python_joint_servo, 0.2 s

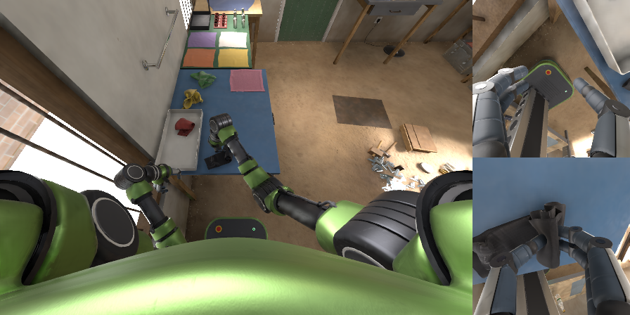R joints -33 23 82 17 -97 114, 525 50 819, 9 -35 -93, 19 -91 36, 11, tips 0 -14 144, 12 14 146, -12 14 146. L joints 36 -19 132 41 -102 112, 329 312 842, 0 0 -100, 71 -71 0, 65, tips 0 42 146, 12 -41 147, -12 -41 147. Torso joints 589. Base. Head 0 63. Camera 96 1 1575, 45 0 -89, 0 -100 0
right.servo_j([-0.578, 0.403, 1.430, 0.301, -1.695, 1.992])
right.gripper.move(0.011)
right.move_thumb(0.000, -0.014, 0.144)
right.move_index(0.012, 0.014, 0.146)
right.move_middle(-0.012, 0.014, 0.146)
left.servo_j([0.621, -0.331, 2.310, 0.707, -1.778, 1.961])
left.gripper.move(0.065)
left.move_thumb(0.000, 0.042, 0.146)
left.move_index(0.012, -0.041, 0.147)
left.move_middle(-0.012, -0.041, 0.147)
torso.move(0.589)
base.move(0.000, 0.000, 0.000)
head.move(0.001, 1.101)

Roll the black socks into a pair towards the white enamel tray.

right.servo_j([-0.662, 0.437, 1.353, 0.183, -1.713, 1.946])
right.gripper.move(0.007)
right.move_thumb(0.000, -0.012, 0.143)
right.move_index(0.012, 0.012, 0.145)
right.move_middle(-0.012, 0.013, 0.145)
left.gripper.move(0.066)
left.move_middle(-0.012, -0.040, 0.147)
head.move(0.003, 1.100)
